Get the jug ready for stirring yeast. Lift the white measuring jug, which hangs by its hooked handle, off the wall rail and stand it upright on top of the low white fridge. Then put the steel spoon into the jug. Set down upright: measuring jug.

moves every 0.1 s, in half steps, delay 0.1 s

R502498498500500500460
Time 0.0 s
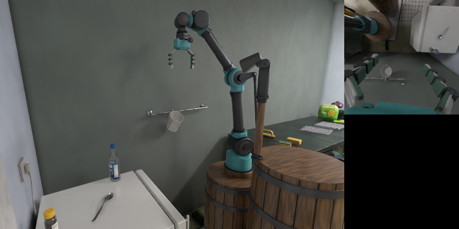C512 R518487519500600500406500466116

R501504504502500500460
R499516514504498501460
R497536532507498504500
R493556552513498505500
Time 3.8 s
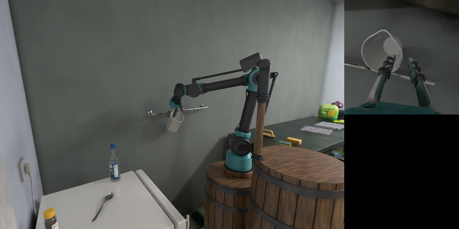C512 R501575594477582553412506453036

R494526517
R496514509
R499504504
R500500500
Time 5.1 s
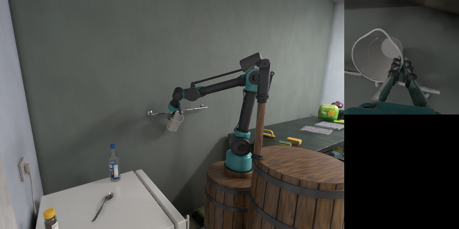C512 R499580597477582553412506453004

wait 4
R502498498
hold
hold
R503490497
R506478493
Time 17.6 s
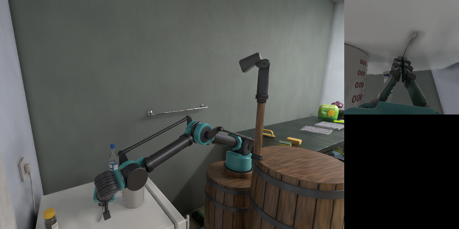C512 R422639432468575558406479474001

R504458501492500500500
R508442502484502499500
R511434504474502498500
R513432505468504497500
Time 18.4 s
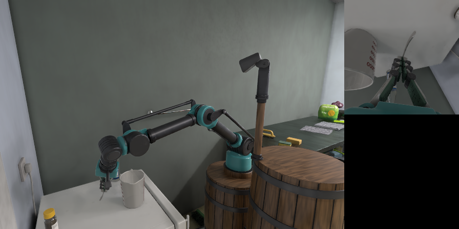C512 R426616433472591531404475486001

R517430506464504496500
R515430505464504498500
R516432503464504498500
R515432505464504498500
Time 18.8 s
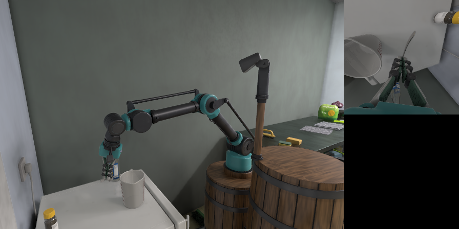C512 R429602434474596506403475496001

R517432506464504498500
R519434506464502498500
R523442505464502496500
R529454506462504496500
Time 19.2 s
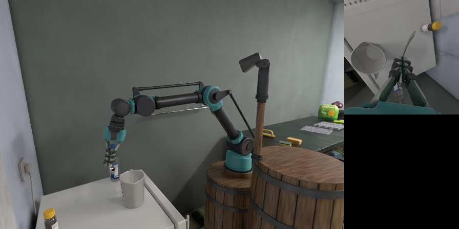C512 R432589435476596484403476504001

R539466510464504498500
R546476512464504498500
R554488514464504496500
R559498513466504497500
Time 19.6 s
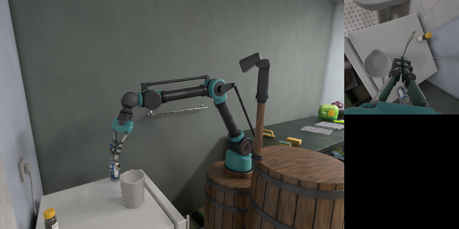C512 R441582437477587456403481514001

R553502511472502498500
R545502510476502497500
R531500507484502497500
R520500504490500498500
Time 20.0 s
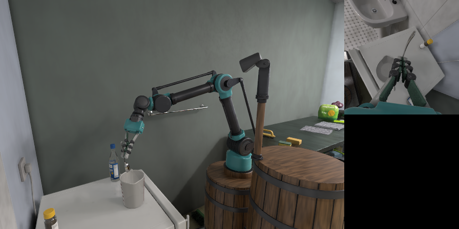C512 R451582440477577440403487520001

hold
R504498501
hold
hold
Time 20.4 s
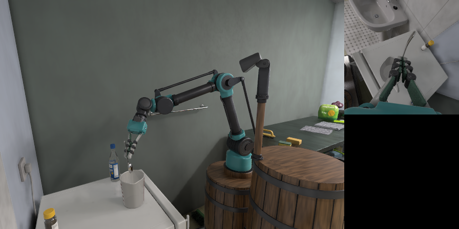C512 R453583440478575438403488520001

R504510501502500498500
R503528503506500499500
R503556503511500496500
R505580505515500495500
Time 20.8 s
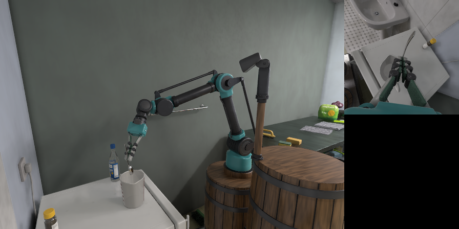C512 R453590440479578441403488519001

R505592507520500494500
R505596507520500494500
R503588507518500494500
R505576505515500495500
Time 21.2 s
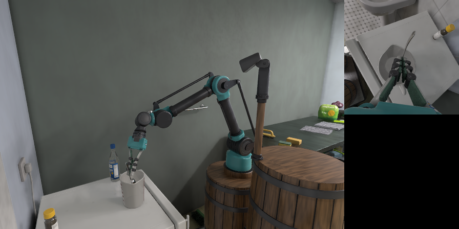C512 R454608442482585450402490518001

R505560503511500496500
R503544503
R502524502
R502510502502500500510
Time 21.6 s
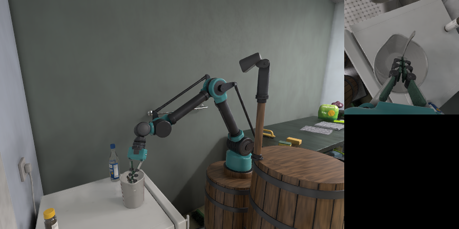C512 R454621442484588455402491517001

R502502500
hold
hold
hold
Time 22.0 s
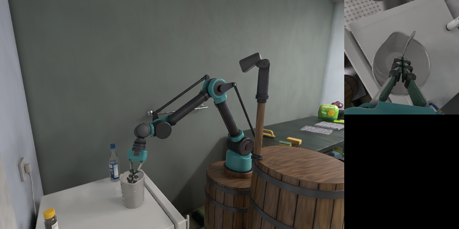C512 R454622443484588456402491517009

hold
hold
hold
R503484503
R505466505
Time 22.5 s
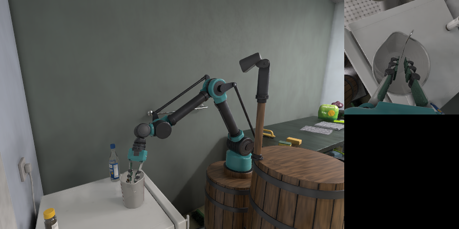C512 R454621443484588456402491517016

R506438510
R507416514
R508402518
R508398518500500500540
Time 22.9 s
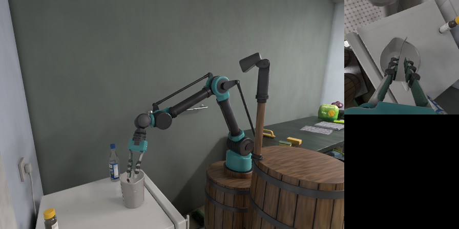C512 R455604446484589456402491517016

R509402516498500500540
R507414514498500500540
R506436510500500502540
R505460505500500502540
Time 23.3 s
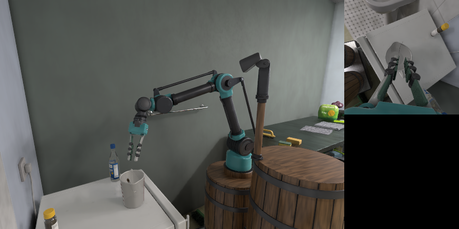C512 R456588448484588456402491517020

R503480503500500500540
R502492502500500500540
R502498500500500500540
R502498498500500500540
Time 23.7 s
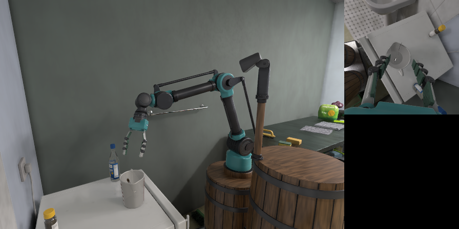C512 R456585449484589456402491517072

R502498498500500500538
hold
hold
hold
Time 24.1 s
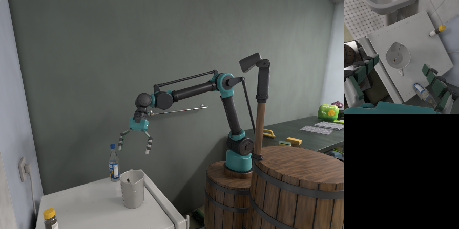C512 R456585449484589456402491517116

hold
hold
hold
hold
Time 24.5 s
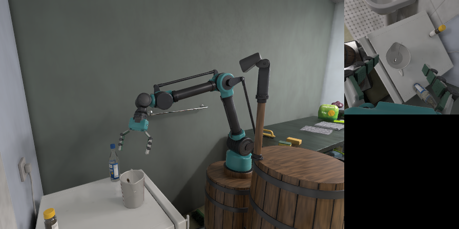C512 R456585449484589456402491517116

hold
hold
hold
hold
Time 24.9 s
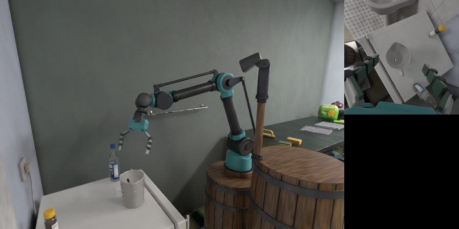C512 R456585449484589456402491517116

done
